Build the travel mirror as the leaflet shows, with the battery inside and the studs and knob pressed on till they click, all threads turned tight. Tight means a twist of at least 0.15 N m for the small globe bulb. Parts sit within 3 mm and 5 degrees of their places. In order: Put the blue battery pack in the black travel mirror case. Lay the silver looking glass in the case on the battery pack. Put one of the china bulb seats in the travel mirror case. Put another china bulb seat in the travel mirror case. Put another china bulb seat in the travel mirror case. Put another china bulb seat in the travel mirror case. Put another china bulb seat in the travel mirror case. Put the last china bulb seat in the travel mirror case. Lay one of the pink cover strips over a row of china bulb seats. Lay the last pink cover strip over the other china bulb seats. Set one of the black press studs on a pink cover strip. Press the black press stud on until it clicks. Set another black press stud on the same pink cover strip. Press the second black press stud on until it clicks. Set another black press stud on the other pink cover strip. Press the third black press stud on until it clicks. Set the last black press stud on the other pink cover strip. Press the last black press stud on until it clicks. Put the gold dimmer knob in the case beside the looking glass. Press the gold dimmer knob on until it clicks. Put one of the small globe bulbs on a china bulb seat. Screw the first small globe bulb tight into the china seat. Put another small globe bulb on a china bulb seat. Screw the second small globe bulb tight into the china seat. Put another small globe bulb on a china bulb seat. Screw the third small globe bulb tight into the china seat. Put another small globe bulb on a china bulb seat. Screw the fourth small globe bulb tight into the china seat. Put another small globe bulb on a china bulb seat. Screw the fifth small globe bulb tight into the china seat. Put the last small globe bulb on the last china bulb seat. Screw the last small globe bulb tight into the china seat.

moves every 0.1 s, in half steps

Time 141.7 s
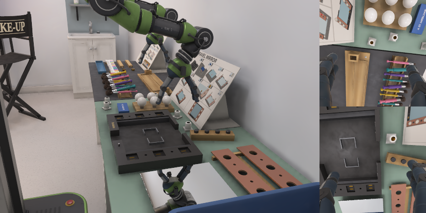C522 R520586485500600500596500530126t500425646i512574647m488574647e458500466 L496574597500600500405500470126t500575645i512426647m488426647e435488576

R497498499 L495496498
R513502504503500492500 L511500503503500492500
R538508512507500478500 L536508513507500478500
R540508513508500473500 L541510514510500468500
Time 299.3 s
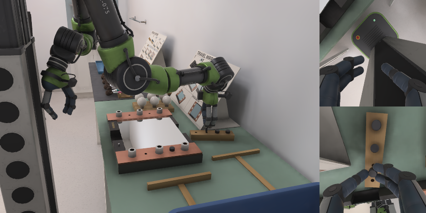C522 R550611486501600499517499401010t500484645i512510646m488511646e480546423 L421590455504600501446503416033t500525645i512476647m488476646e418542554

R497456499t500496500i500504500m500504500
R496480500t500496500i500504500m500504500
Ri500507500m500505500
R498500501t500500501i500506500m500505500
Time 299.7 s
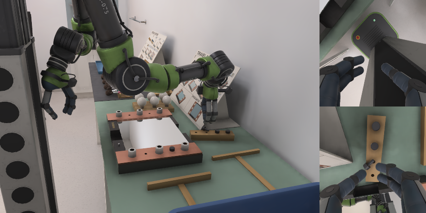C522 R549606486501600498517498401019t500479645i512515646m488516646e479546423 L421590455504600501446503416033t500525645i512476647m488476646e418542554

Ri500505501m500504501
hold
hold
Ri500501500
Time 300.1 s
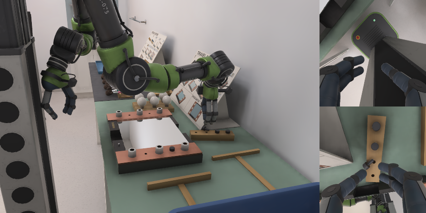C522 R549606486501600498517498401022t500480646i512519647m488519647e479546423 L421590455504600501446503416033t500525645i512476647m488476646e418542554

R506496499500504500500
R526486498500514500500
R544480497500522500500
R557480497500528500500t500499500
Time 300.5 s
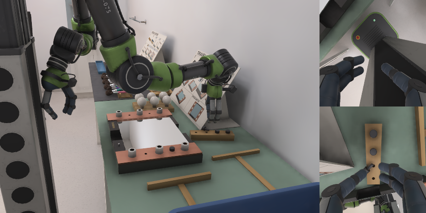C522 R553604486500600498511498401022t500480646i512519647m488519647e482546424 L421590455504600501446503416033t500525645i512476647m488476646e418542554

R555490498500526500500
R542504498
R524516499
hold
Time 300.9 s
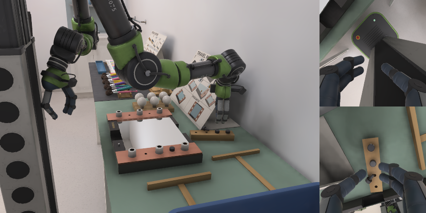C522 R561605486500600498500498400023t500479646i512519647m488519647e487543426 L421590455504600501446503416033t500525645i512476647m488476646e418542554

R502506499
hold
hold
R497516499
R494532501
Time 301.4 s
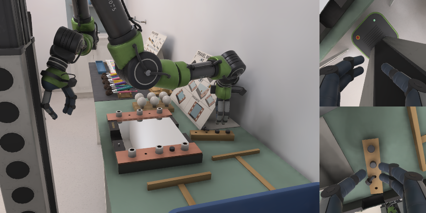C522 R561606486500600498500498400023t500479646i512519647m488519647e487543426 L421590455504600501446503416033t500525645i512476647m488476646e418542554

R494546501
R494548501502500499500
R497544499
R497534499
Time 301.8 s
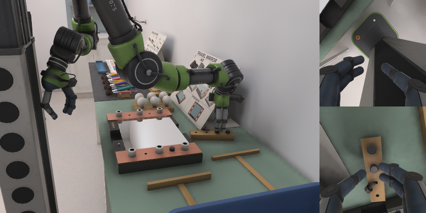C522 R561614487500600499500499400023t500479646i512519647m488519647e487543426 L421590455504600501446503416033t500525645i512476647m488476646e418542554

R499520498
hold
hold
hold
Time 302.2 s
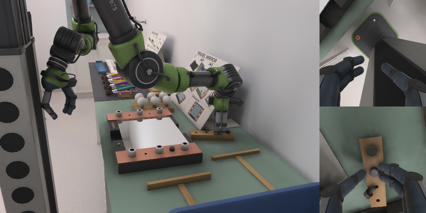C522 R561617487500600499500499400023t500479646i512519647m488519647e488543427 L421590455504600501446503416033t500525645i512476647m488476646e418542554

Rt500506500i500495500m500495500
hold
Rt500506500i500495500m500495500
Rt500506500i500495500m500495500
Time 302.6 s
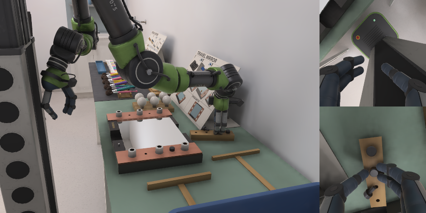C522 R561617487500600499500499400014t500484646i512515647m488515647e488543427 L421590455504600501446503416033t500525645i512476647m488476646e418542554

Rt500501499i500495500m500495500
Ri500495500m500495500
Rt500505498i500498499m500498499
Rt500510497i500497498m500497498
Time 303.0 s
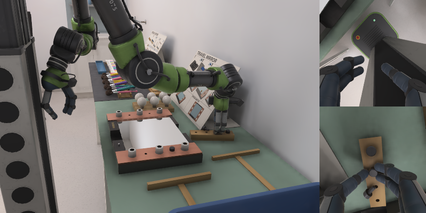C522 R561617486500600499500499400011t500483646i512512647m488512647e488543427 L421590455504600501446503416033t500525645i512476647m488476646e418542554

Rt500515495i500495497m500494497
Ri500493497m500492497
R497496499i500492497
R499488498
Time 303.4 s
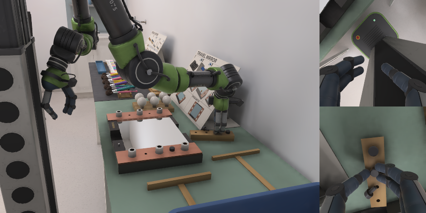C522 R561617487500600499500499400009t500486646i512513646m488513646e488543427 L421590455504600501446503416033t500525645i512476647m488476646e418542554

R499476498
R499464498
R494452497
R486438491500498500500
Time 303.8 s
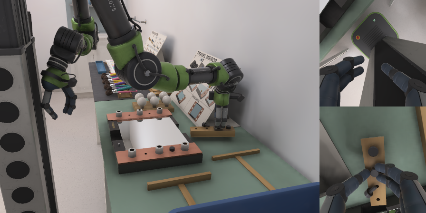C522 R560611486500600499500499400009t500486646i512512646m488513646e486544426 L421590455504600501446503416033t500525645i512476647m488476646e418542554

R469424480500496500500
R449412463500494500500
R422420446498490501500
R395440429498488501500
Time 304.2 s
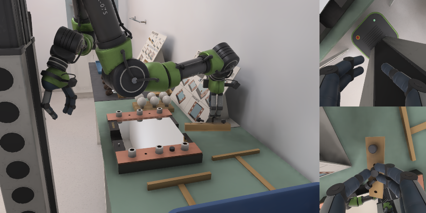C522 R551597480501600499504499400007t500488645i512512646m488513646e479547421 L421590455503600501446503416033t500525645i512476647m488476646e418542554

R376466414498486501500
R366486408499484503500
R362496405499484503500
R362502405499484503500t500510496m500491496
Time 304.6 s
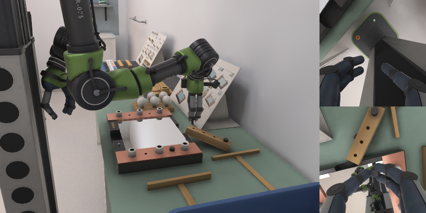C522 R529594465501600499513499401007t500488645i512512646m488513646e459551409 L421590455504600501446503416033t500525645i512476647m488476646e418542554

R362502405499484503500
R362502405498484501500
R370508410498484501500
R378518417500486500500
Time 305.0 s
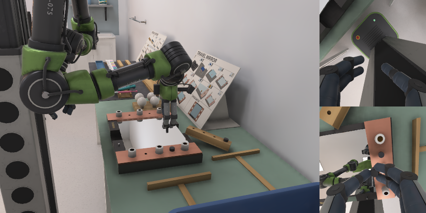C522 R507595449501600499522499402007t500488645i512512646m488513646e435549398 L421590455504600501446503416033t500525645i512476647m488476646e418542554

R398532429501488502500
R419546445
R444554462498494501500
R466554477
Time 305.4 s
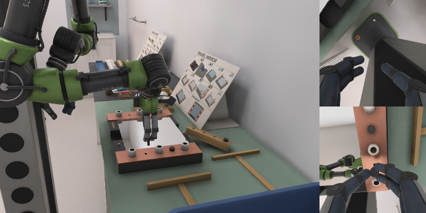C522 R493602440501600499527499404007t500488645i512512646m488513646e418544393 L420590455504600501446503416033t500525645i512476647m488476646e418542554

R483542489
R493526495
hold
hold
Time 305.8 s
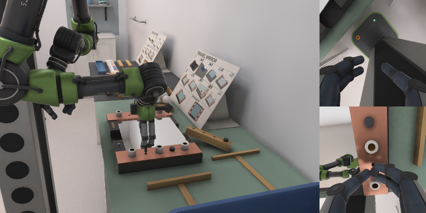C522 R492607439501600499527499404007t500488645i512512646m488513646e416543392 L421590455504600501446503416033t500525645i512476647m488476646e418542554

R500500500
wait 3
R502500499505500502500
R504502500514500506500
R504504500517500507500
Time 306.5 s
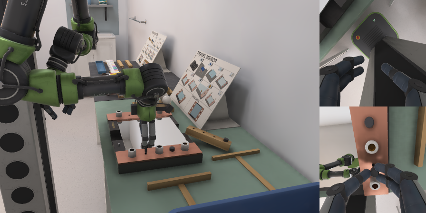C522 R492607439499600502527502404007t500488645i512512646m488513646e416543394 L420590455504600501446503416033t500525645i512476647m488476646e418542554

R503508501513500507500
R500512500
R500514500
R500512500
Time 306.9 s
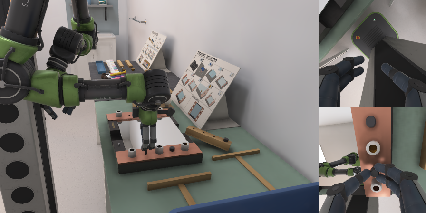C522 R492609439496600507527508404007t500488645i512512646m488513646e417544397 L421590455504600501446503416033t500525645i512476647m488476646e418542554

R500512500
R500512500
R500512500
R500512500
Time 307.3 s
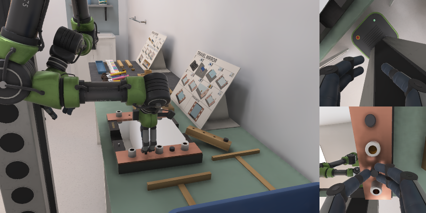C522 R492611439496600507527508404007t500488645i512512646m488513646e417544397 L420590455504600501446503416033t500525645i512476647m488476646e418542554

R500512500
R499512498
hold
hold
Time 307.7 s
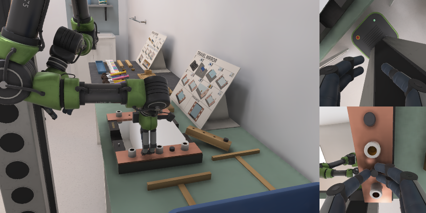C522 R492613439496600507527508404007t500488645i512512646m488513646e417544397 L420590455504600501446503416033t500525645i512476647m488476646e418542554

R500500500
hold
hold
Rt500505498i500496498m500495498
Rt500499500i500499500m500499500
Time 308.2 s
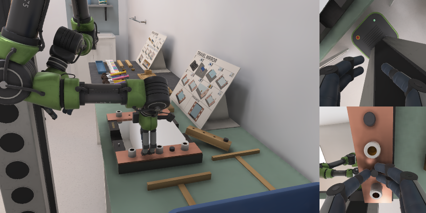C522 R492613439496600507527508404008t500488645i512512646m488513646e417544397 L420590455504600501446503416033t500525645i512476647m488476646e418542554

Rt500498500i500502500m500501500
Rt500498500i500503500m500503500
Rt500497500i500504500m500504500
Rt500494500i500506500m500506500
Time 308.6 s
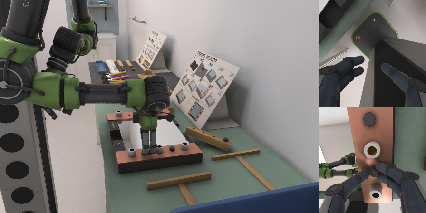C522 R492613439496600507527508404013t500485646i512515646m488516646e417544397 L420590455504600501446503416033t500525645i512476647m488476646e418542554

Rt500495500
Ri500503500m500502500
hold
hold
R500494500
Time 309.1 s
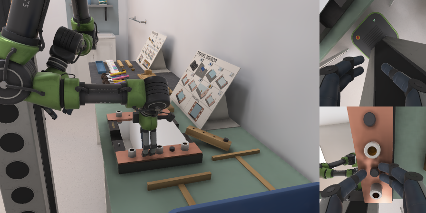C522 R492613439496600507527508404022t500480646i512519646m488519646e417544397 L421590455504600501446503416033t500525645i512476647m488476646e418542554

R500486500
R500480496499500498500
R501478488496500497500
R502484478491500496500
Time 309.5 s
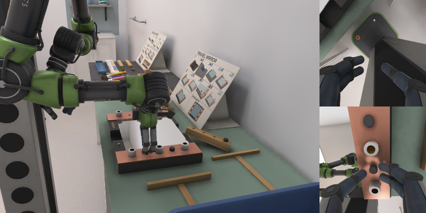C522 R493610438497600506527506404022t500480646i512519646m488519646e416543397 L421590455504600501446503416033t500525645i512476647m488476646e418542554

R505490470488500495500
R506500472488500495500
R504510482
R501516493
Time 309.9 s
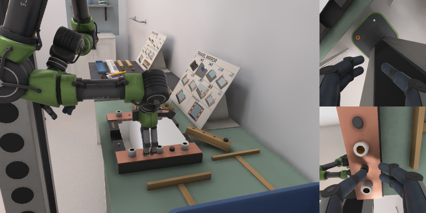C522 R494610434500600500527500404022t500480646i512519646m488519646e415543398 L420590455504600501446503416033t500525645i512476647m488476646e418542554

R499518498
R499518498
hold
hold
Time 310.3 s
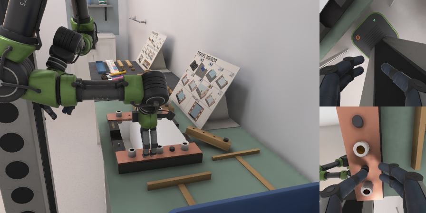C522 R493611435500600501527501404021t500481644i512519646m488519646e415543398 L420590455504600501446503416033t500525645i512476647m488476646e418542554

hold
R503496496t500497502
R504478498
R518464509497504499500t500497502
R537454523499508498500t500499500
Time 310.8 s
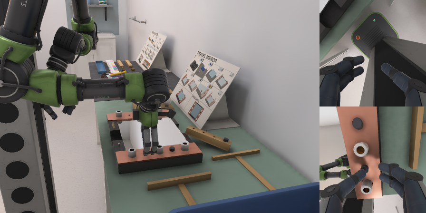C522 R494608434500600500527500404024t500478646i512519646m488519646e416543397 L421590455504600501446503416033t500525645i512476647m488476646e418542554

R566458544499516498500t500501499
R593462562500522500500
R617468577498530501500
R629472583500538500500
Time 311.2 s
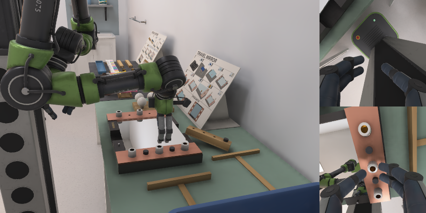C522 R508601443500600499515499401023t500479645i512519646m488519646e430548398 L420589455504600501446503416033t500525645i512476647m488476646e418542554

R635478590499544498500
R636482591499546498500
R638486591499548498500
R638492591499548498500
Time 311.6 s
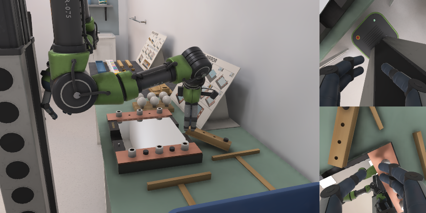C522 R532598459500600498489498401023t500479645i512519646m488519646e452552406 L421589455504600501446503416033t500525645i512476647m488476646e418542554

R637500589501546497500
R636506587501544497500
R627510583501540497500
R617514577499536498500
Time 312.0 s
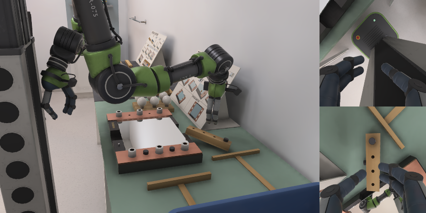C522 R555599474499600498463498407023t500479645i512519646m488519646e473549417 L421590455504600501446503416033t500525645i512476647m488476646e418542554

R600518565499528498500
R583524551501520497500
R560528536501512497500
R539532523
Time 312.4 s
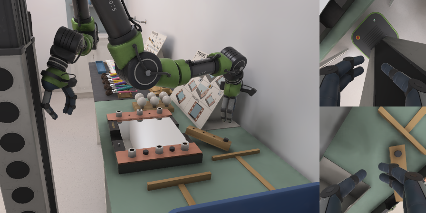C522 R570603484499600497451497413023t500479645i512519646m488519646e488543427 L421590455504600501446503416033t500525645i512476647m488476646e418542554

R519524510
hold
hold
hold
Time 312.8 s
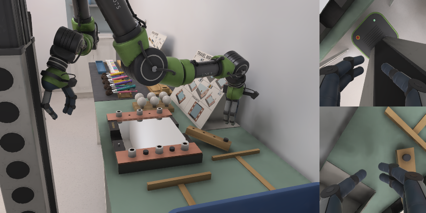C522 R573606486499600497450497413023t500479645i512519646m488519646e490541428 L421590455504600501446503416033t500525645i512476647m488476646e418542554

hold
hold
L517498520500494500500
L539496540500486500500
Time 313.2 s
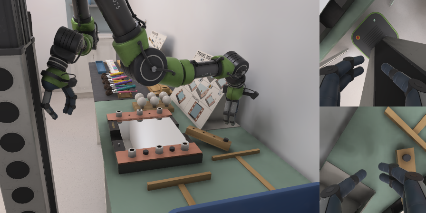C522 R573606486499600498450498413023t500479645i512519646m488519646e490541428 L421589455504600501446503416033t500525645i512476647m488476646e418542554

L565494568500474500500
L579492583500466500500
L582492588500462500500
L579492585499462498500
